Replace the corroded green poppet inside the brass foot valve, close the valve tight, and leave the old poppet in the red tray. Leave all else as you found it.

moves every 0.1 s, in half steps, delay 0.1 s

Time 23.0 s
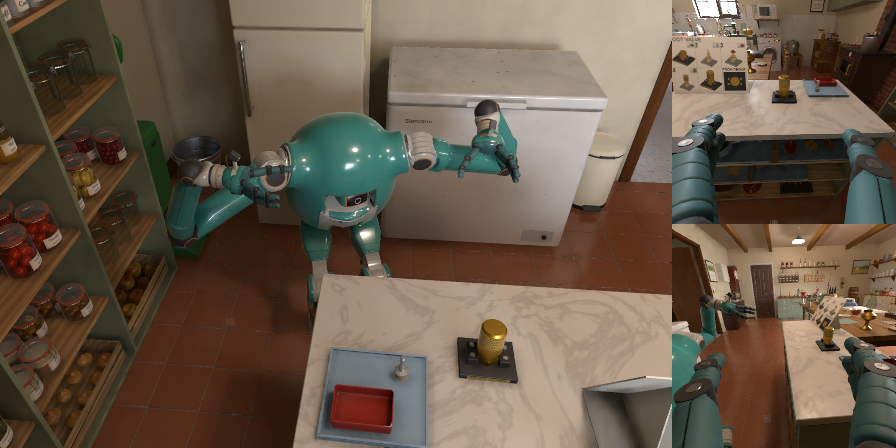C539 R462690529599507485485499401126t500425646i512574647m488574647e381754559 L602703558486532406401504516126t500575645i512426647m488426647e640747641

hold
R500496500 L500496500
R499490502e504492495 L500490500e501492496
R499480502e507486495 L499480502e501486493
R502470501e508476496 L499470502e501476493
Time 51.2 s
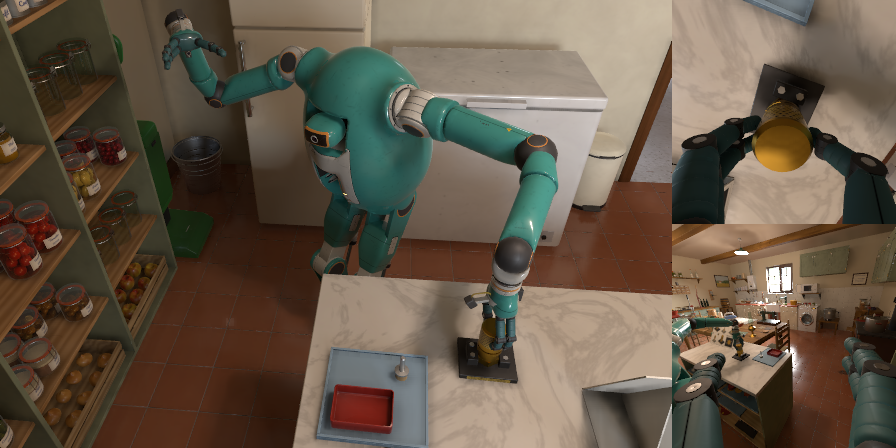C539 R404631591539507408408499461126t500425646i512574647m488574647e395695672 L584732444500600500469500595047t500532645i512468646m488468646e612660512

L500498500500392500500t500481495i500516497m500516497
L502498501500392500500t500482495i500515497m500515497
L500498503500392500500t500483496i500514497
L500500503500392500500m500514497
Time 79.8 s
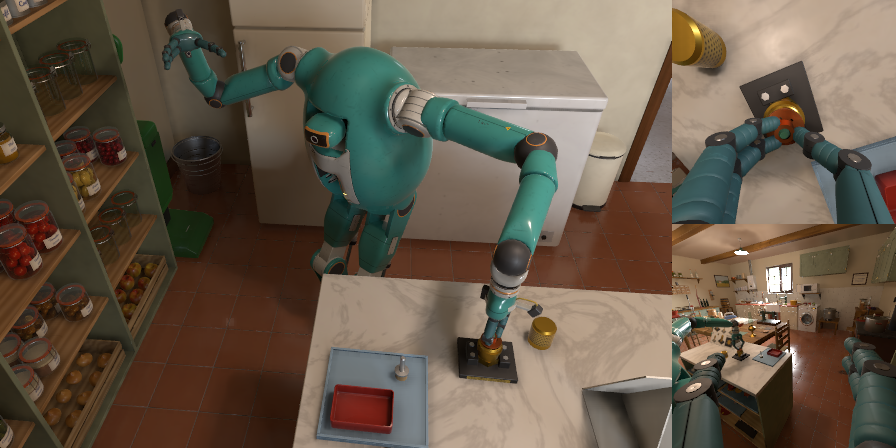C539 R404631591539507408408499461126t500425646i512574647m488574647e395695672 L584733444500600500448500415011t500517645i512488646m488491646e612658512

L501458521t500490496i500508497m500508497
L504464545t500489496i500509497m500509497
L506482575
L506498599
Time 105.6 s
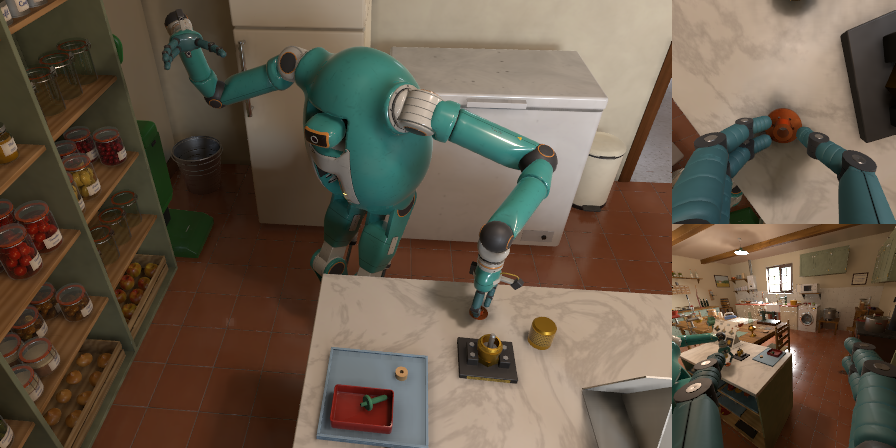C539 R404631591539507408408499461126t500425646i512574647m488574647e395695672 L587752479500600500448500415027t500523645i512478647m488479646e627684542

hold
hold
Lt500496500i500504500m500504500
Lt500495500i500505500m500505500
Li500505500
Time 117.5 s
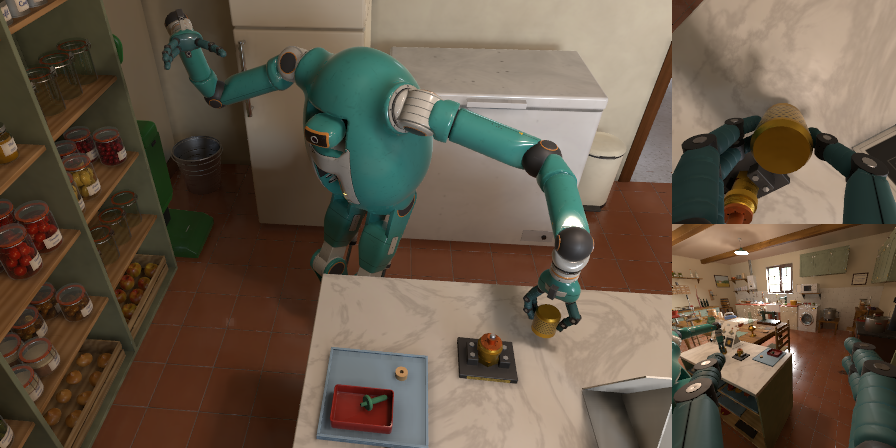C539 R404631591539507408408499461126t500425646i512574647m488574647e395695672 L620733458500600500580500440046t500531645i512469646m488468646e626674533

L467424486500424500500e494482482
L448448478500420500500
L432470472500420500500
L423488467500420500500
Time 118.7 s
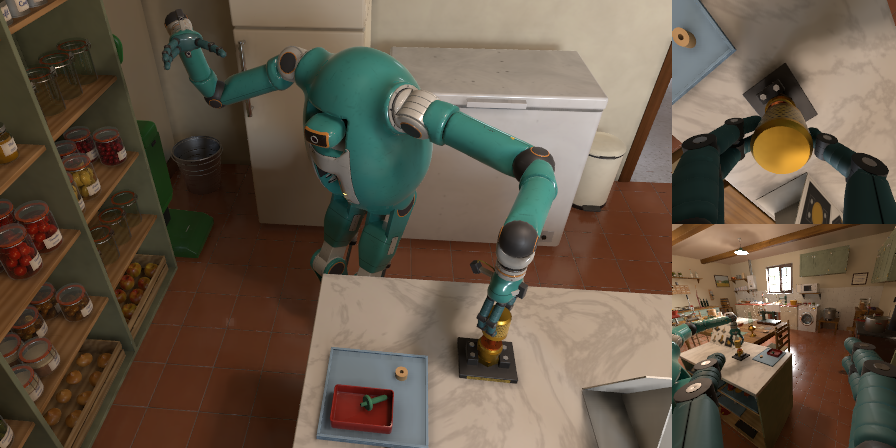C539 R404631591539507408408499461126t500425646i512574647m488574647e395695672 L585725445500600500569500572046t500531645i512469646m488468646e613670514

L500514500
hold
hold
L500500500
L500504500
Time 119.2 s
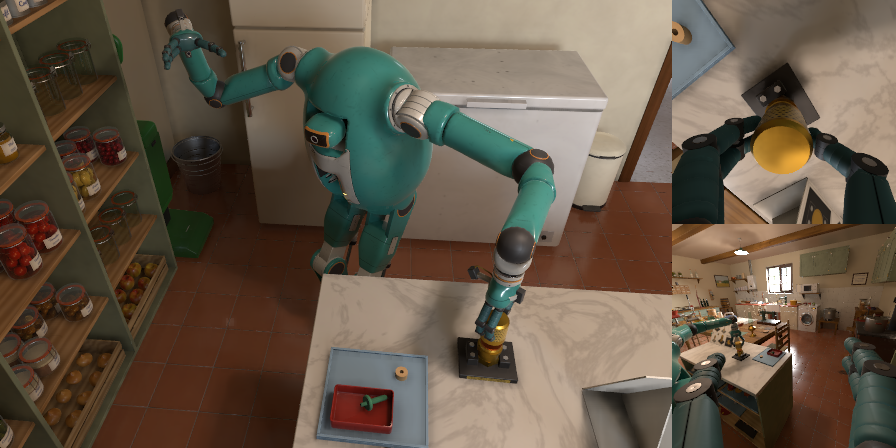C539 R404631591539507408408499461126t500425646i512574647m488574647e395695672 L585727445500600500569500572046t500531645i512469646m488468646e613671514

L500508500
L500508500
L500508500
L500508500
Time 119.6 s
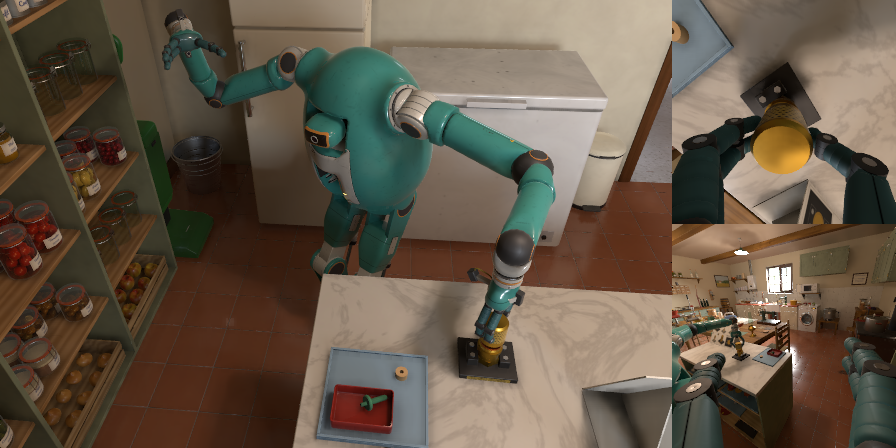C539 R404631591539507408408499461126t500425646i512574647m488574647e395695672 L585729444500600500569500572046t500531645i512469646m488468646e613672514

L500508500
L500510500
L500510500
L500508500
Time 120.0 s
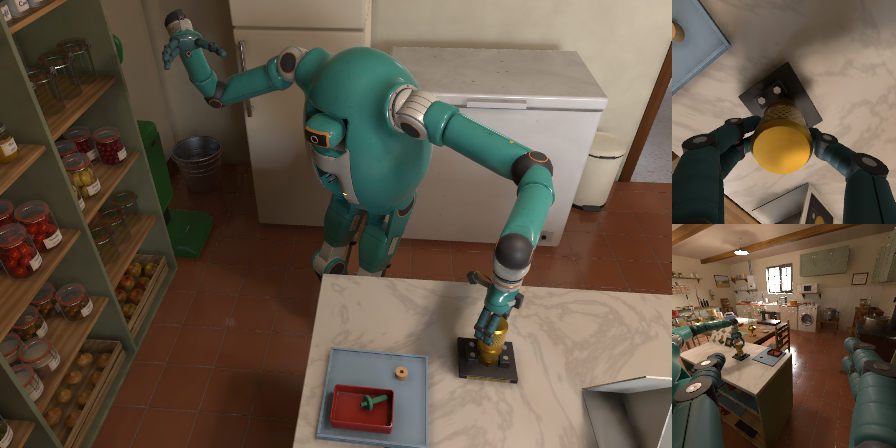C539 R404631591539507408408499461126t500425646i512574647m488574647e395695672 L585731444500600500569500572046t500531645i512469646m488468646e613672514

L500510500
L500514500
L501516498
L503516500
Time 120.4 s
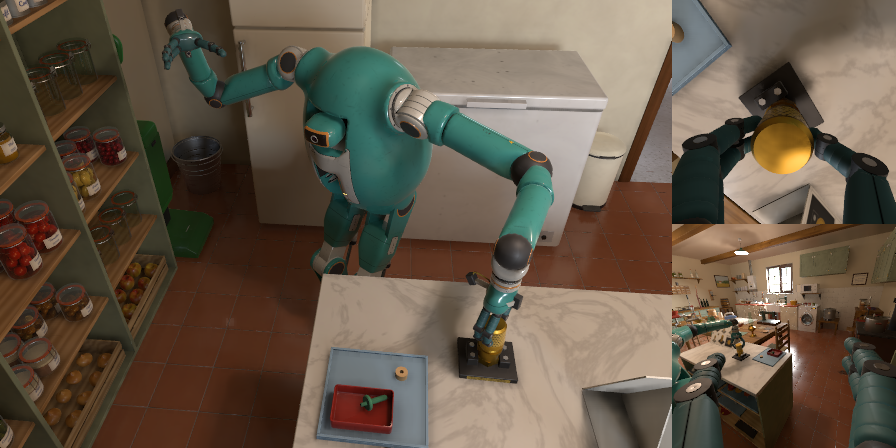C539 R404631591539507408408499461126t500425646i512574647m488574647e395695672 L585732444500600499569501572046t500532645i512469646m488468646e613673514

hold
hold
hold
L500510503503520500500
L500510503503542500500
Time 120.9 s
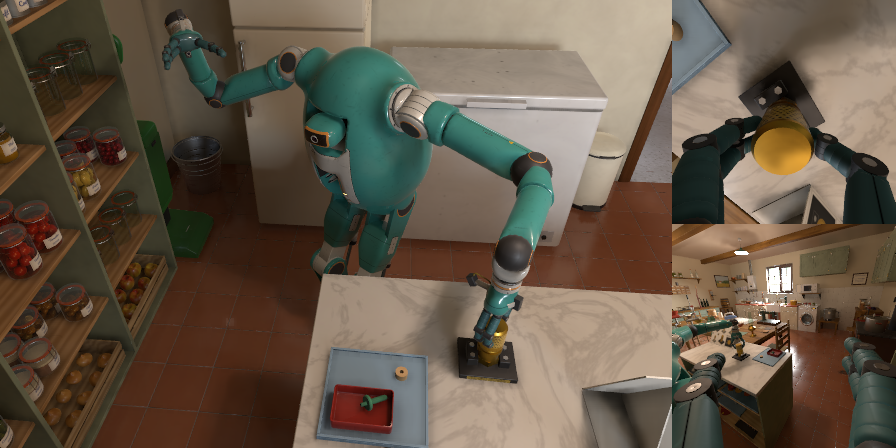C539 R404631591539507408408499461126t500425646i512574647m488574647e395696672 L585732444500600499571501571046t500532645i512469646m488468646e613673514

L502510501502562501500
L502510501502582501500
L502510501501600498500
L502510501501612498500e500498500
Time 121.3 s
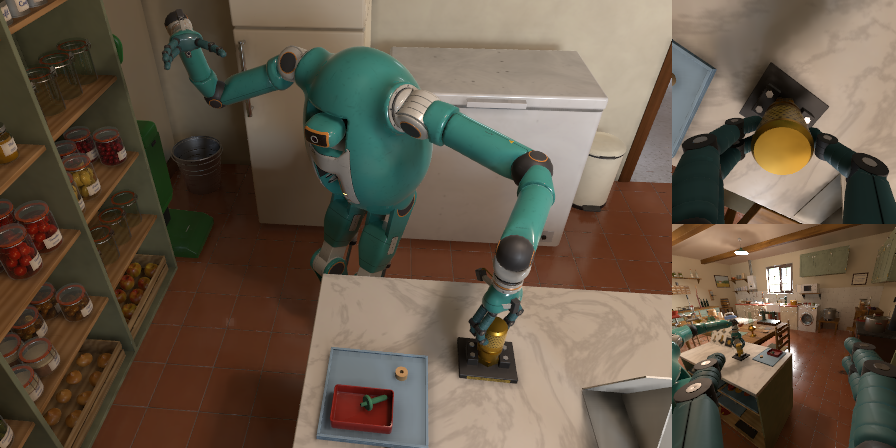C539 R404631591539507408408499461126t500425646i512574647m488574647e395695672 L585732444499600499597501525046t500532645i512469646m488468646e613671514

L502510501501616498500e500500500
L500510500503616500500e497502497
L500508500503618500500
L499508502500618500500
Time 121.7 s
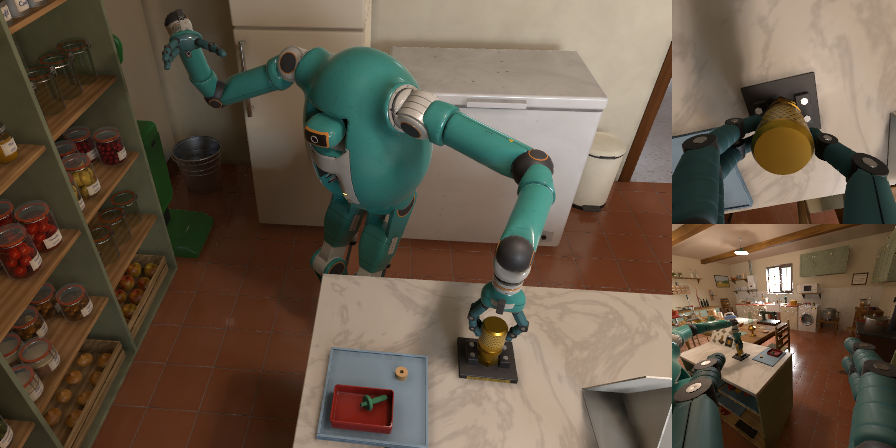C539 R404631591539507408408499461126t500425646i512574647m488574647e395695672 L585732444500600500582500442046t500532645i512469646m488468646e613671513

L499508502500618500500
L499508502500618500500
L499508502500618500500
L499508502500618500500
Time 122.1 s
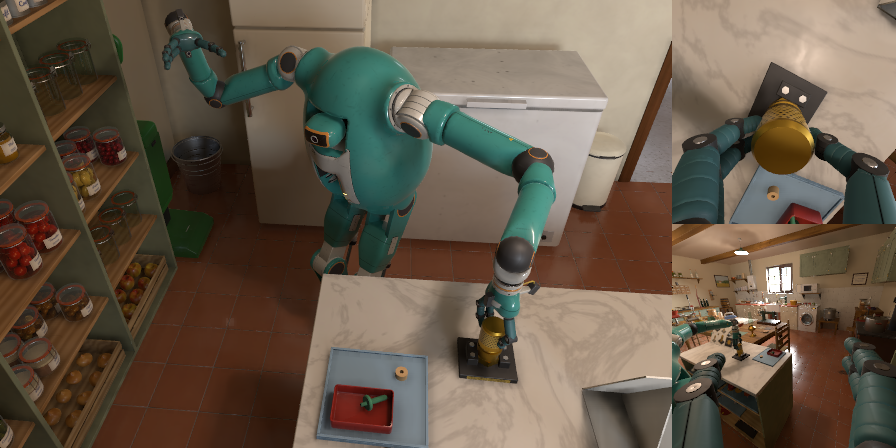C539 R404631591539507408408499461126t500425646i512574647m488574647e395695672 L585732443500600499506499400046t500532645i512469646m488468646e613669513

L499508502501618498500
L497508503500618500500e500504500
L497506503502618501500e502506501
L497506503502616501500
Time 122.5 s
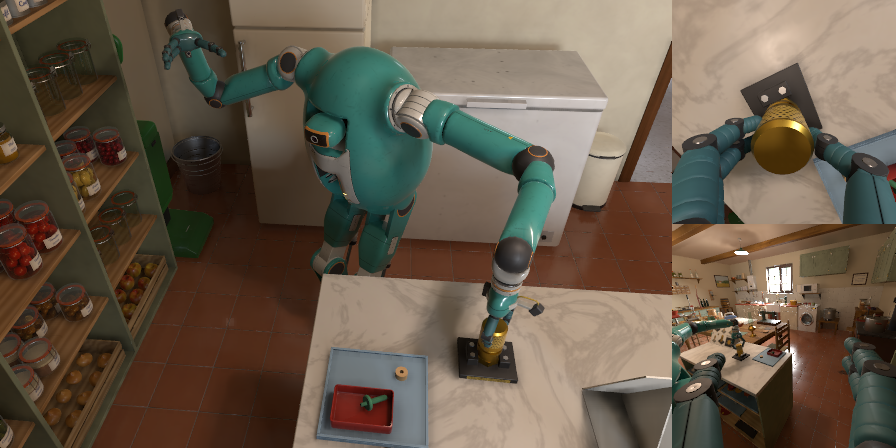C539 R404631591539507408408499461126t500425646i512574647m488574647e395695672 L585732443500600499426499433046t500532645i512469646m488468646e613668513

L499506504502618501500
L499506504502618501500
L499506504502618501500
L499506504502618501500
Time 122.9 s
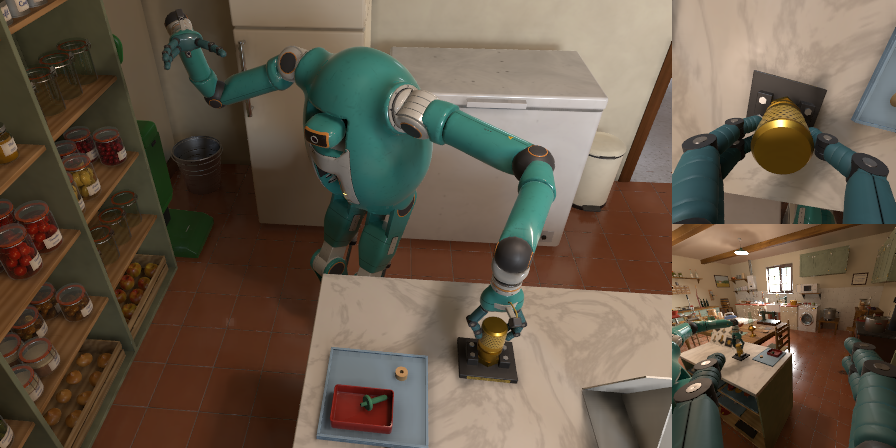C539 R404631591539507408408499461126t500425646i512574647m488574647e395695672 L584732444500600500401500515046t500532645i512469646m488468646e613667513

L499506504500618500500
L501504506502618501500
L502504504502618501500
L502504504502614501500e502506501
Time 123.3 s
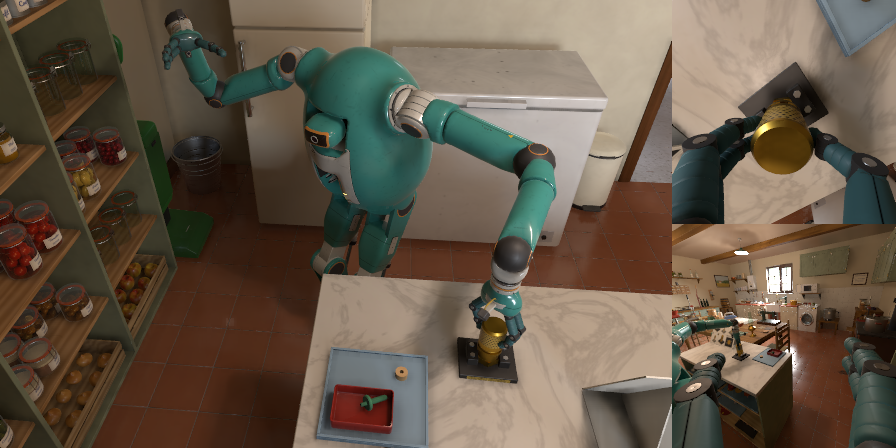C539 R404631591539507408408499461126t500425646i512574647m488574647e395695672 L584732444500600499449501586046t500532645i512469646m488468646e613666513

L502504504503598500500
L500504503503578500500
L500504503501554498500
L500504503500536500500
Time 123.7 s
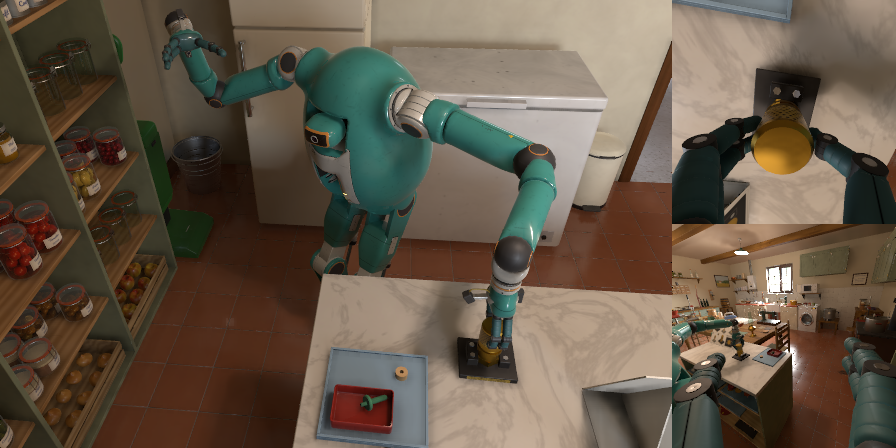C539 R404631591539507408408499461126t500425646i512574647m488574647e395695672 L585732444500600499514501599046t500532645i512469646m488468646e613667513

L500504503502518501500
L500504503503506500500
hold
hold
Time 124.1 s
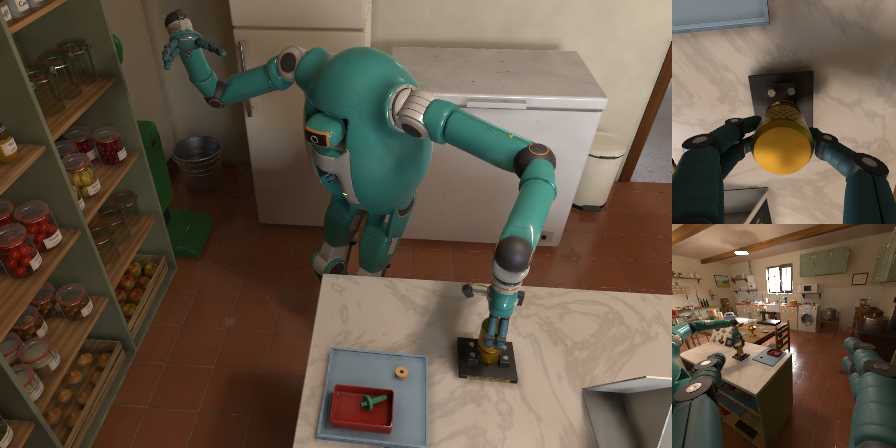C539 R404631591539507408408499461126t500425646i512574647m488574647e395695672 L585732444500600499526501597046t500532645i512469646m488468646e613667513

L500500500500500500500
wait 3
L500502500t500479494i500516497m500517496
L500504503503496500500t500496500i500503500m500503500
L500504503503480500500t500501500i500499500m500499500
L500504503501462498500t500502500i500498500m500498500
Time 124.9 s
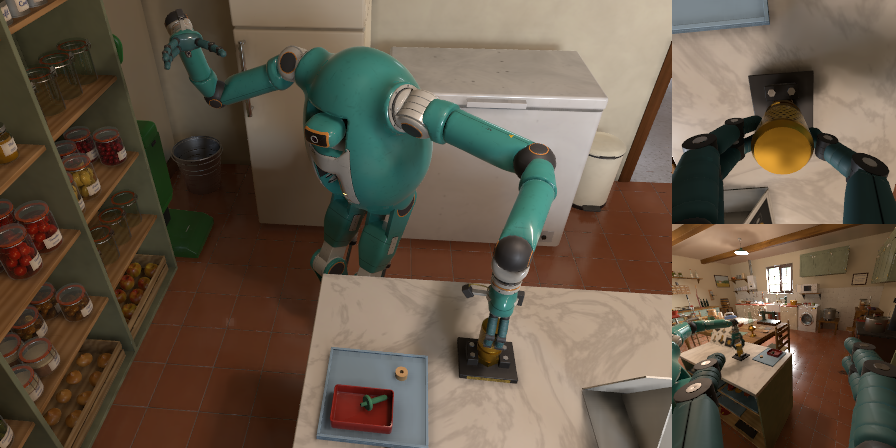C539 R404631591539507408408499461126t500425646i512574647m488574647e395695672 L585732444500600499522501597048t500533645i512468646m488467646e613667513

L502504501500442500500t500503500i500497500m500497500
L502502501500424500500t500504500i500497500m500498500
L502500501500406500500t500503500m500498500
L500500500500396500500i500499500m500499500
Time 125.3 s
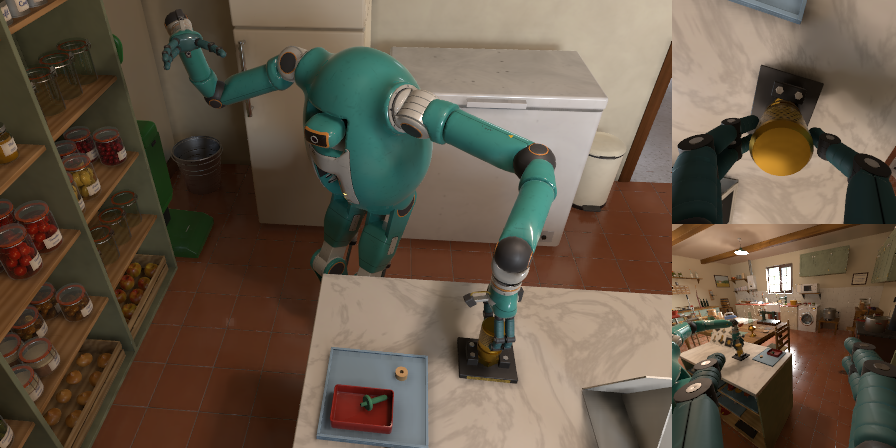C539 R404631591539507408408499461126t500425646i512574647m488574647e395695672 L585733444500600500474500596055t500536645i512464646m488464646e613667514

L500500497500392500500
L500500497500392500500
L500500500500392500500t500501500e500506500
L500500500500392500500i500499500
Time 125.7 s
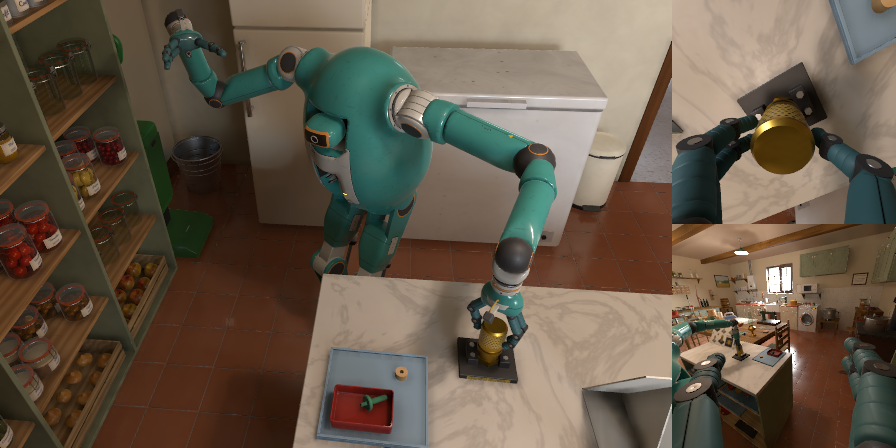C539 R404631591539507408408499461126t500425646i512574647m488574647e395695672 L585733444500600500411500546056t500537645i512464646m488463646e613667513

L500500500500392497500
L500498500500390497500
L500500500500392500500m500499500
L500500500500392500500e500510500
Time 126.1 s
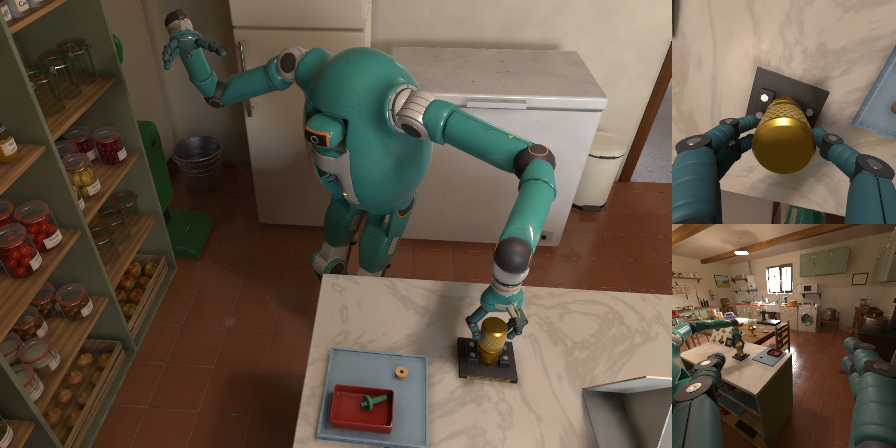C539 R404631591539507408408499461126t500425646i512574647m488574647e395695672 L585733444500600500406500465057t500538645i512463646m488463646e613667513

L501500498500392500500
L501500498498392499500
L500500500498390499500
L499500502500390500500
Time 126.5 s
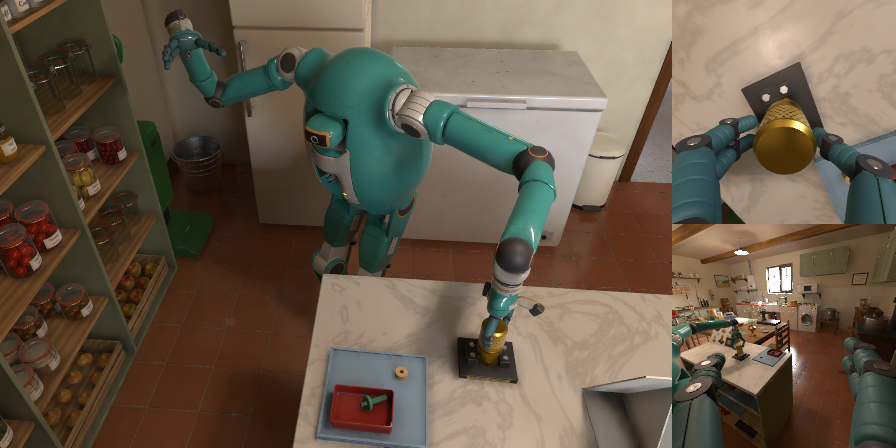C539 R404631591539507408408499461126t500425646i512574647m488574647e395695672 L585733444500600500462500408058t500538645i512463646m488463646e613668513

L500500500500392500500
L500500500500392500500
L500500500500390500500e501506498
L500500500500392500500
